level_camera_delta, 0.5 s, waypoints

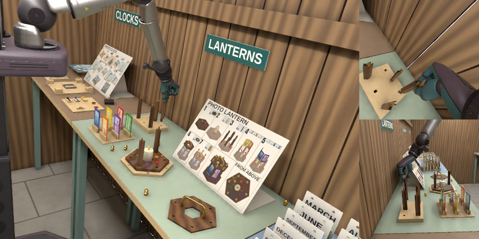R 6 477 1429, 2 100 3, 48 -4 88, 0, tips 15 36 124, 17 54 126, 6 43 69, -10 40 61, -20 37 57. Base. Camera 646, 6 37 93, 99 -16 0

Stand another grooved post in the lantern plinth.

R445454308501532499500t502518494i502482492m500500500r500500499l501500500 B500500500
